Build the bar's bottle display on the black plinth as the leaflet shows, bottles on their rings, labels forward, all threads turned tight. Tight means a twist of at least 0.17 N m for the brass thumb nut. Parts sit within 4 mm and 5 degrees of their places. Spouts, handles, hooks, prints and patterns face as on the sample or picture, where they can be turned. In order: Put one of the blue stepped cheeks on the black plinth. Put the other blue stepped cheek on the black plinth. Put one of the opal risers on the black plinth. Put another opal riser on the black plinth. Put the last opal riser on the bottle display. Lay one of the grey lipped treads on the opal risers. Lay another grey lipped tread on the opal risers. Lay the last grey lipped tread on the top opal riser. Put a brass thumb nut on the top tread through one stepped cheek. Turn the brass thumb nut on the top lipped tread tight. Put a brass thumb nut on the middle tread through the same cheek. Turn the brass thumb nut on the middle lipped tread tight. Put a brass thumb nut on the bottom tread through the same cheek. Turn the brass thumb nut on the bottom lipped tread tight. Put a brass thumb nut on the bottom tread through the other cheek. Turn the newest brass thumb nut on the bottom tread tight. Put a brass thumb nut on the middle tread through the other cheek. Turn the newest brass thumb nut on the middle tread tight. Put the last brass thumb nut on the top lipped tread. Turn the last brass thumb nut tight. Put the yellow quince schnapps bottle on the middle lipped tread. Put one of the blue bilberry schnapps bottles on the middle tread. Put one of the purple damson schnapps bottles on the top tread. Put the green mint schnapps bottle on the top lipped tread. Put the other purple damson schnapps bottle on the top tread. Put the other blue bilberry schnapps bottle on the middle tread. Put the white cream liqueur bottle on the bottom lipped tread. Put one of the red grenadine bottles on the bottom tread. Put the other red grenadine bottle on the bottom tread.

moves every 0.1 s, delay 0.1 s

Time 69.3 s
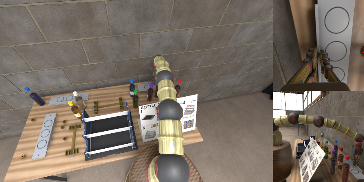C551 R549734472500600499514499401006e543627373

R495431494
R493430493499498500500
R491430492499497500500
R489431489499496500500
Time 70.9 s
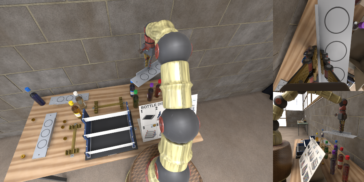C551 R522655434500600501571500430006e532554332

R473501445498468500500
R473502446499468500500
R474501446499467500500
R475501446499466499500
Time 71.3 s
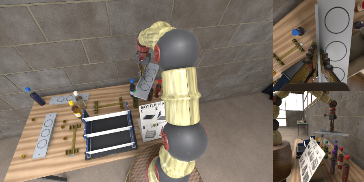C551 R511657411500600501596500471006e529545315

R475501446499466499500
R475502446499466500500
R475501447499466500500
R476501447499467499500
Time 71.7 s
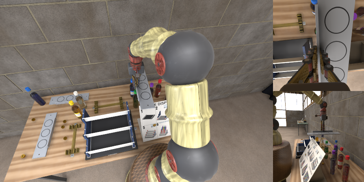C551 R500659389500600501598500522006e528539299

R475501447499467499500
R475502447499467500500
R475502446499467500500
R476502446500468500500
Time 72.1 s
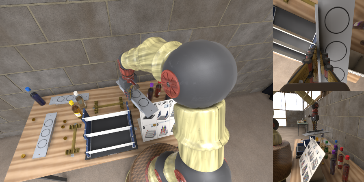C551 R490661367500600501575499566006e529536285

R475502446500468500500
R475503445499469500500
R474506445499471500500
R474513445500473500500
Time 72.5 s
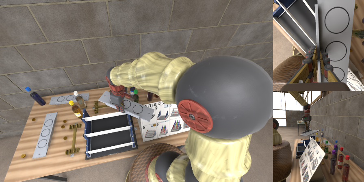C551 R479663344500600502536498593006e532535274

R475519446500475500500
R476526450499479500500
R478534455499482500500
R480543461499486501500
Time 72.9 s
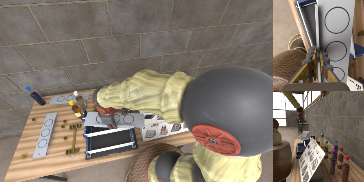C551 R468671321501600502499498600006e533536271

R484549468499490501500
R489554476499493501500
R492556483500495501500
R495550490
